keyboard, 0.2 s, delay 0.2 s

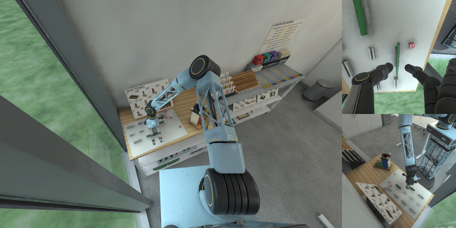R -163 1006 570, -9 98 -15, 43 -10 -90, 30, tips 0 -28 176, 30 125 157, 0 26 178, -30 124 157. Camera 1087, 0 80 60, 100 0 0

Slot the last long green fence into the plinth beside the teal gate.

> a1 f11 s1 x9 thumb 0 5 0 middle 0 -5 1
